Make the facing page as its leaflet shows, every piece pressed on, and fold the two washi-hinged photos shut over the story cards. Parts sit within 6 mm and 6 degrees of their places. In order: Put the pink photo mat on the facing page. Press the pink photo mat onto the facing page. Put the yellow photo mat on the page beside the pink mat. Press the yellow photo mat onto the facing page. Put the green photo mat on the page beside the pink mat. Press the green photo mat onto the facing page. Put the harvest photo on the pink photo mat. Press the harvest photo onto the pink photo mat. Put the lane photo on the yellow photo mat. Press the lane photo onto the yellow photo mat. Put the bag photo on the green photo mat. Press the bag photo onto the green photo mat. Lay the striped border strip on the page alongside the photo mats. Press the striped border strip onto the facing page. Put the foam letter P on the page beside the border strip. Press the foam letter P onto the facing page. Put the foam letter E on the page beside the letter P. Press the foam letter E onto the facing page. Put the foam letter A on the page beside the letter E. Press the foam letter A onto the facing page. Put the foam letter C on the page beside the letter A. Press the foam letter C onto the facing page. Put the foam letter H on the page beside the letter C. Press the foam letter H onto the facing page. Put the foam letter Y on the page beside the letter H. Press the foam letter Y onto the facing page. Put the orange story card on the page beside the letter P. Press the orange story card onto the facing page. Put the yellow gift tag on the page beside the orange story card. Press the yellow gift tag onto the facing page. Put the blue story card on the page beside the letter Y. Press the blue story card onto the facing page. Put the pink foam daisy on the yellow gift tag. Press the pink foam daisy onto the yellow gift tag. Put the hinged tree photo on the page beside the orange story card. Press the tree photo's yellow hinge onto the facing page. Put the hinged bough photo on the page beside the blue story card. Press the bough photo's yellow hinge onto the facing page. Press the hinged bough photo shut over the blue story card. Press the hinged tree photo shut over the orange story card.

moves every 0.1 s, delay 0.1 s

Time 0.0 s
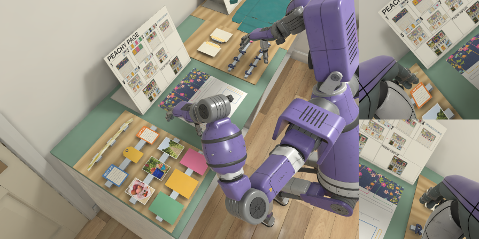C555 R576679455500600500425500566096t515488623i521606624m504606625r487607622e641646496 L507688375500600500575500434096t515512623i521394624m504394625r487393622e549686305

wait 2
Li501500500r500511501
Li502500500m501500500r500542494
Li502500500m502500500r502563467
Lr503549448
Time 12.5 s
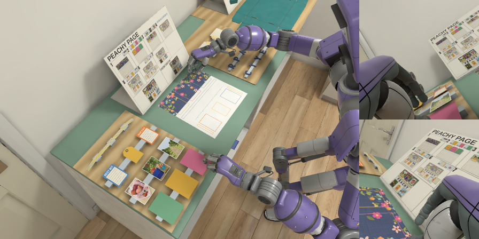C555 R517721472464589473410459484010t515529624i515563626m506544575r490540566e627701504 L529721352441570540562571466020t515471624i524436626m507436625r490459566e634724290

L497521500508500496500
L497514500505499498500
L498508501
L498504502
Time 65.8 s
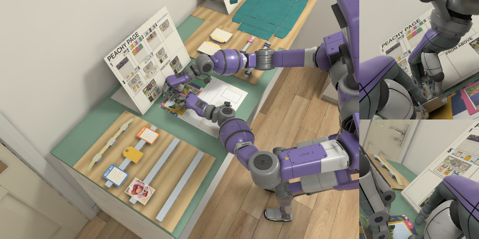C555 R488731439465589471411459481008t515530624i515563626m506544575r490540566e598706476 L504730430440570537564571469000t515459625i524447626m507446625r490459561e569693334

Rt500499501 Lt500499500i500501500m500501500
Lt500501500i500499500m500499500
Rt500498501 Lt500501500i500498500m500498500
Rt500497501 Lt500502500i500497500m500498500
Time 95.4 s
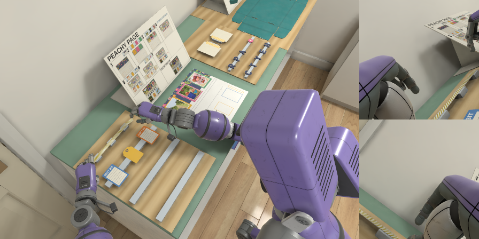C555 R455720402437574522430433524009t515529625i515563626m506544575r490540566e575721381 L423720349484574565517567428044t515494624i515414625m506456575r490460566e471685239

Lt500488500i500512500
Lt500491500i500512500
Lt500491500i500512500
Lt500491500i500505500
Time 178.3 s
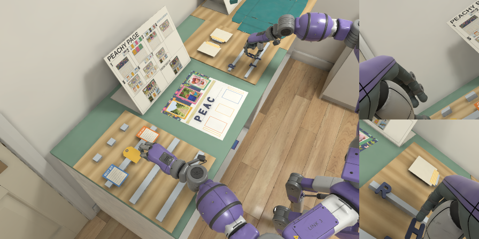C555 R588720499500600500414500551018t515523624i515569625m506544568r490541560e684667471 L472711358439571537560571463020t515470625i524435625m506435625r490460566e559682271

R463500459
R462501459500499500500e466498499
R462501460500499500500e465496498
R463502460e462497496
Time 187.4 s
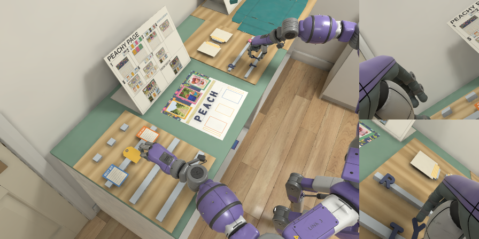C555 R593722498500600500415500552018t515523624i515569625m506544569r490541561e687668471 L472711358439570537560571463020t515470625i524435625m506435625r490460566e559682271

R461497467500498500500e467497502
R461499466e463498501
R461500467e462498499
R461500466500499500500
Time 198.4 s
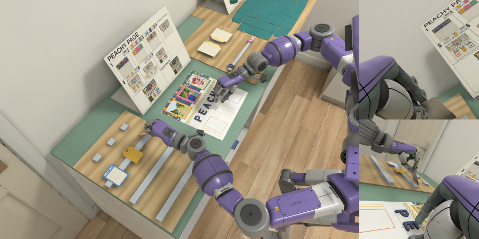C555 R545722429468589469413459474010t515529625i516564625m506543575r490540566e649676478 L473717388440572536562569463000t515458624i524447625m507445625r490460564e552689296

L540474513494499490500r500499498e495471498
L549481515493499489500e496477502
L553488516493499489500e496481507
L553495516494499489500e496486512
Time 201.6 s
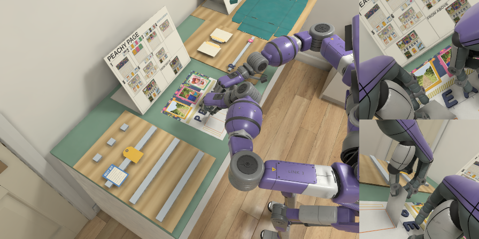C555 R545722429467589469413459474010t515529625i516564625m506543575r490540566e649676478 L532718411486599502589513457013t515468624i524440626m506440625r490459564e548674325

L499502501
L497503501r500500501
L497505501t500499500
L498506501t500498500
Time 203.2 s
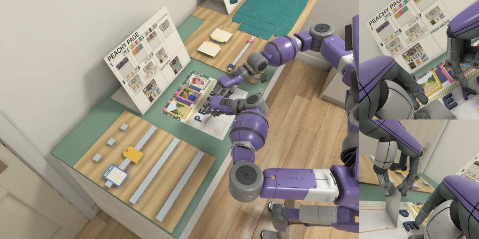C555 R545722429468589469413459474010t515529625i516564625m506543575r490540566e649676478 L535718410474595514584530455013t516467624i524439626m506439625r490460566e548678318

L513504495504499508500
L517507492506499512500e502511500
L517511491508499514500e502514499
L517515491508500515500e504518501
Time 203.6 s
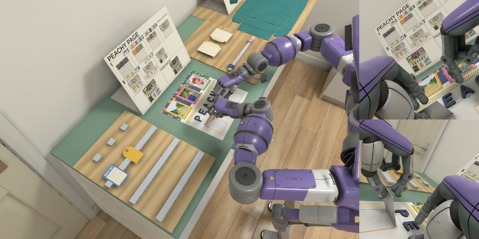C555 R545722429468589469413459474010t515529625i516564625m506543575r490540566e649676478 L539720408464591519581541458013t516467624i524439626m506439625r490460566e548681318

L517517491508500515500e505521502
L516518492508500514500
R499501499 L513518494507500513500
R492501494 L510515495505500510500
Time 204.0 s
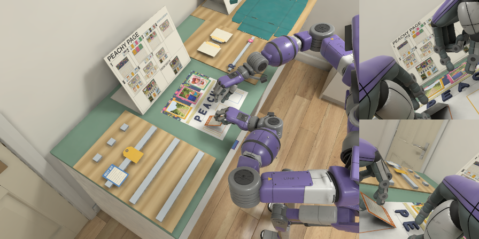C555 R545722429467589469413459474010t515529625i516564625m506543575r490540566e649676478 L545726405445579529570562464013t516467624i524439626m506439625r490460566e550689318

R484502488 L508511496503500506500
R478504478 L509507495
R478506470500501500500 L511502494
R481508469 L514494492e500499502
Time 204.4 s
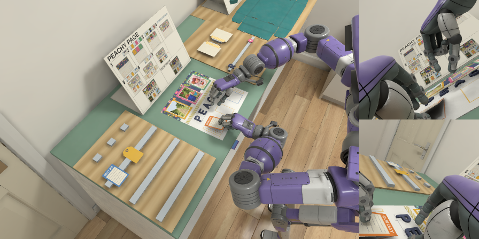C555 R539723424468589469413459474010t515529625i516564625m506543575r490540566e643678476 L549730403438571533563570467013t516467624i524439626m506439625r490460566e552695319

R487508476 L514490492e499496503
R494505488500500500500 L509492495
hold
hold
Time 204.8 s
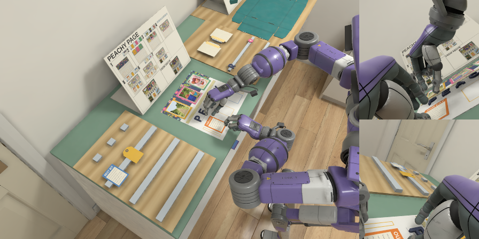C555 R534726414468589469412459474010t515529625i516564625m506543575r490540566e634683472 L554727400438571533563570467013t516467624i524439626m506439625r490460566e552694319

hold
R493506493 L491492497t499504500i500496500m500497500
R488513486 L481485492
R490515487 L469484487500501500500m500497500
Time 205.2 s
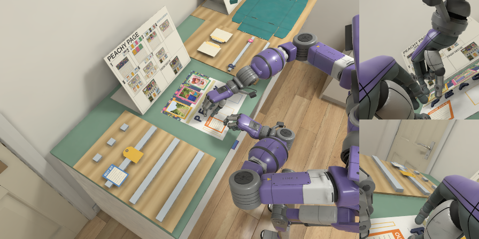C555 R532728412468589469412459474010t515529625i516564625m506543575r490540566e633684472 L552725399438571533563570467016t515469624i524437626m506438625r490460566e551693318

R496513494 L460485483t500501500e494474460
R499507499 L455488481500501500500e497473457
R500503500t500499500 L454491480500501500500e501477458
R500498500 L453494480500501500500e504482461
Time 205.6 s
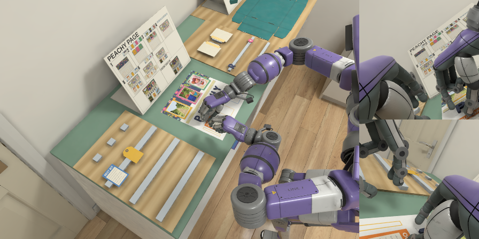C555 R530732410468589469412459475008t515531624i516564625m506543575r490540566e630688469 L535719392438571533563570466020t515471624i524435626m506436625r490460566e549684303

R502493498 L452494480e506484464
R513493492 L454495480500502500500e508486469
R524498487 L453495480e508487473
R519506490 L453496480e508492477
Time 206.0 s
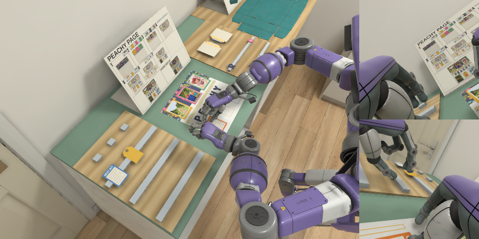C555 R534730407468589469412459474010t515529625i516564625m506543575r490540566e631688470 L515717383439571534562570465020t515471624i524435626m506436625r490460566e552676288

R507509496 L453497480501501500500e507494482
R501507499 L452498480e506495485
R500503500 L453498480500501500500e504495490
R500498500 L452499480500501500500e502496495
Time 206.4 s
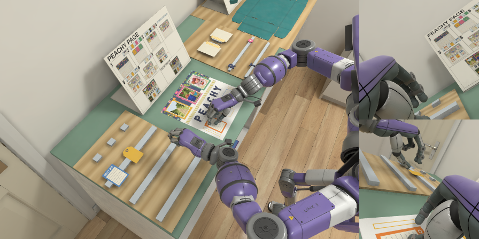C555 R537732406467589469412459475008t515531624i516564625m506543575r490540566e635691470 L495716375439571536562570465020t515471624i524435626m506436625r490460566e555673280

R502493499 L453500480
R513493493 L452501479500501501500
R523498487 L456503481
R519505489 L463505484500501500500
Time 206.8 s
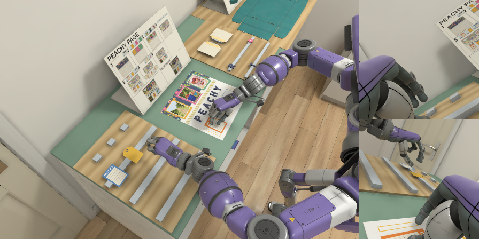C555 R541730404468589469412459474010t515529625i516564625m506543575r490540566e636691471 L474716366440571536561570463020t515471624i524435626m506436625r490460566e555673279

R507510496 L472506488
L484505494
R500504500 L495502498
hold
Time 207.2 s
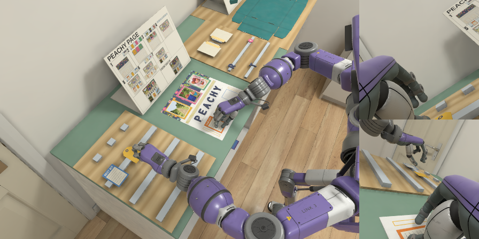C555 R544732402467589469412459475008t515531624i516564625m506543575r490540566e639694471 L464718362440571537561570463020t515471624i524435626m506436625r490460566e554677281

hold
Rt499497500 L497511500505500498500e500510503
R499502500t499496500 L495522500509500497500
R499495500t499495501 L495526500510500496500
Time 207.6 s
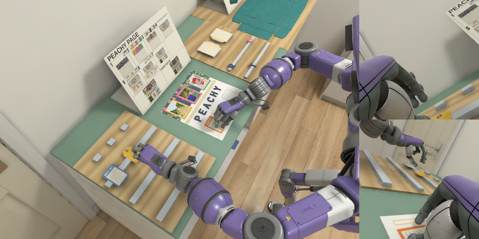C555 R544732402467589469412459475007t515532624i516564625m506543575r490540566e639694471 L464719362441571539561571465020t515471624i524435626m506436625r490460566e554678282

R500487502e499488504 L496521499509499496500
R503483510t500498501 L497514499
R507485520t500501500 L498508501502500499500
R512489531 L498503503
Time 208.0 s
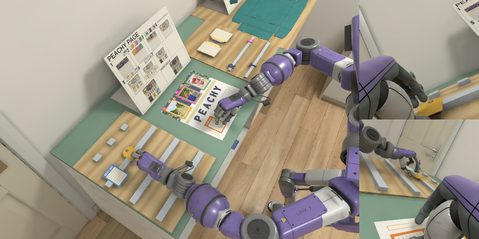C555 R545727404468589469412459475012t514527625i516564625m506543575r490540566e639690472 L462728362444569547565571473020t515471624i524435626m506436625r490460566e556688284

R515490539t500502499 L497501502
R517491543t500501500 L496500503
R517493544 L496500503500500501500t500498500i500502500m500502500
R517494545 L496499504497500502500t500495499i500503499m500502499r500500499
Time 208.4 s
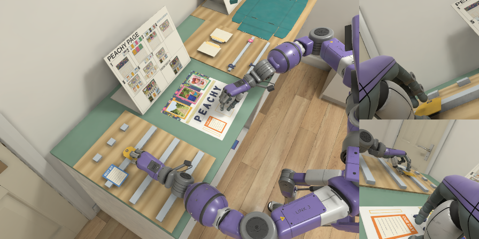C555 R551723421468589469412459475010t515529624i516564625m506543575r490540566e651681478 L461729363444569547565571474020t515471624i524435626m506436625r490460566e555690286

R516495542 L496498504495500503500i500503499m500502499r500500497
R513497536 L497498504493500503500t500496499i500502499m500502499
R510499527 L498500503492500503500m500501500r500500497
R506500516 L498499503493500503500i500501500r500499498
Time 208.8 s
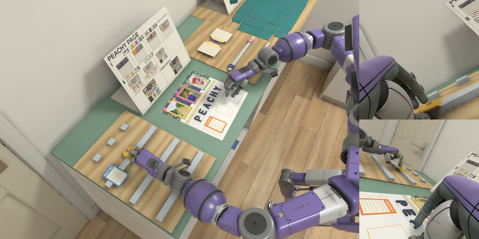C555 R557721438467589469412459475010t515529625i516564625m506543575r490540566e663675480 L460729364442570542562571468013t515466624i524439625m506438624r490460563e554689288

L498500503495500503500r500499498
hold
L499500500499500500500t500501501i500500501m500501501r500501505
L499494500t500499501i500503501m500503501
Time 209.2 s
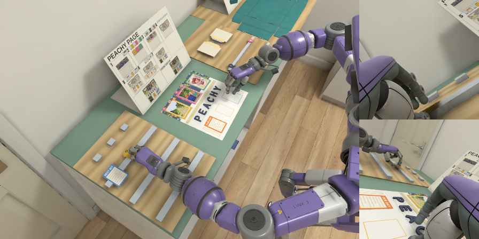C555 R559721440468589469412459474010t515529625i516564625m506543575r490540566e666676479 L459728365439570537560571463011t515465623i524439625m506439625r490459561e553687290

L500488501t500498501i500504500m500504500
L499481501t500496500i500506500m500505500e497482498
L499476502t500495500i500506500m500505500
L504471506t500495500i500505500m500505500
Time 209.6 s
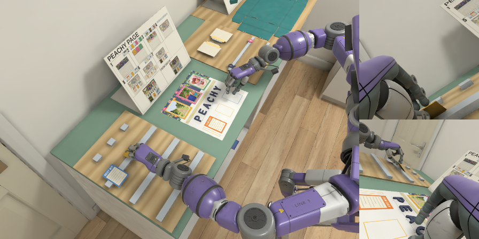C555 R559721440468589469412459474010t515529625i516564625m506543575r490540566e665676479 L458722365440570537560571463004t515463624i524444626m506443625r490460566e552683289

L513471511t500496500i500505500m500505500
L527475519500499500500t500499500i500502500m500501500
L538482524t500496499i499504499m500502499r500500498
L545489527t500495499m500503499r500500497e500484498
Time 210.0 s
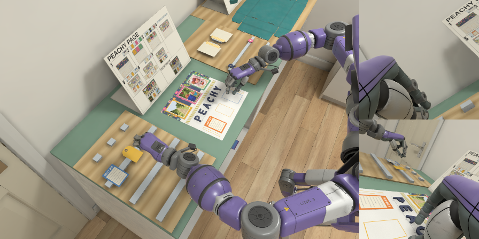C555 R559721440468589469412459474010t515529625i516564625m506543575r490540566e665676479 L466711371439570537560571464000t515459625i524449626m506448625r490460566e552673287

L547494528r500500497e499487502
L548497529499499500500m500502499r500500497e497492508
L547499529r500499498e496497512
L547500529e495499516
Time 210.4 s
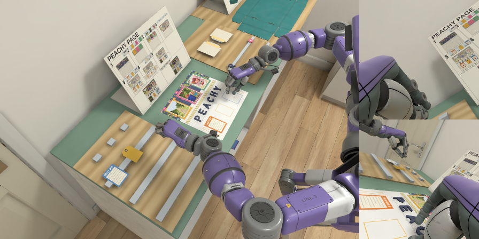C555 R559721440468589469412459474010t515529625i516564625m506543575r490540566e665676479 L483709381439570536561571464000t515458625i524449626m506449625r490460563e551668288

L547501529e494500521
Re499497500 L546503528e494504523
L547504529500499500500e494506528
L546505528e495508533
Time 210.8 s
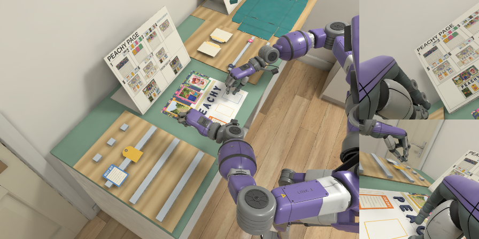C555 R559721440468589469412459474010t515529625i516564625m506543575r490540566e665675480 L506709395439570535561571464000t515458625i524449626m506449625r490459561e549668296

L548508529e496510538
L547507529e498511541
L546508528e500512542
L546508529500499500500e503513546
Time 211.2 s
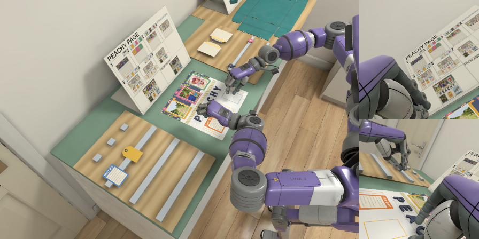C555 R559721440468589469412460474010t515529625i516564625m506543575r490540566e665675480 L525712407438570535561571465000t515458625i524449626m506449625r490459561e547672310

L545509529e507515549
L545510531e510517548
L541512530e514518546
L534512526e514515539
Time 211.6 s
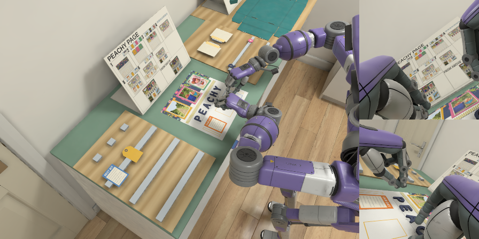C555 R559721440468589469412460474010t515529625i516564625m506543575r490540566e665675480 L544716419438570534561571466000t515458625i524449626m506449625r490459561e550678330

L522510519500499500500e511510527
L511505510e507506515
hold
hold
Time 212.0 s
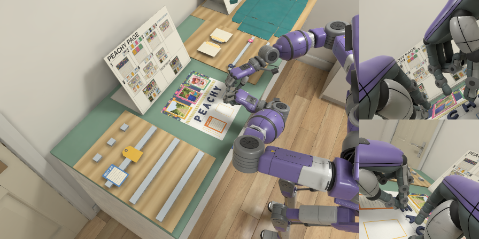C555 R559721440468589469412459474010t515529625i516564625m506543575r490540566e665675480 L553720426437570534562571466000t515458625i524449626m506449625r490459561e554683343

hold
hold
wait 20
L504512497501501499500
L509523494503501498500
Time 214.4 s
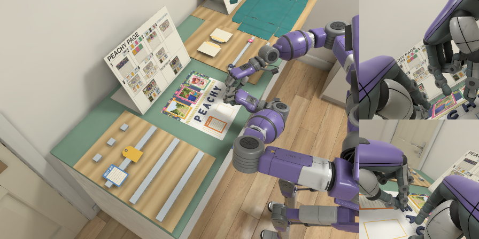C555 R559721440468589469412459474010t515529625i516564625m506543575r490540566e665675480 L553720426438570534562571466000t515458625i524449626m506449625r490459561e554683343

L511527492504501498500e505528493
R499500500 L510525493503501499500e507534489
R493501499 L504517496e506527489
R486503497 L498507500e504515493
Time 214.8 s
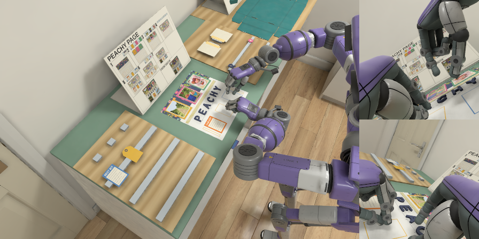C555 R559721440468589469412459474010t515529625i516564625m506543575r490540566e665675480 L556728424440571537563571468000t515458625i524449626m506449625r490459561e556694340

R480506492 Le502508495
R477507487 L498499501
R478509483 L499497501e501506496
R480510482 L499497501e502508496
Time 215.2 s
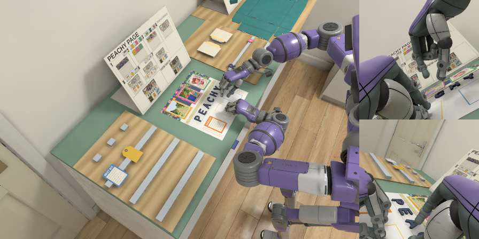C555 R551723437468589469412460474010t515529625i516564625m506543575r490540566e657676479 L556731424440570538563571468000t515458625i524449626m506449625r490459561e557698338

R484511485
R489510489 L499498500
R495511494 L500498500
R498510498
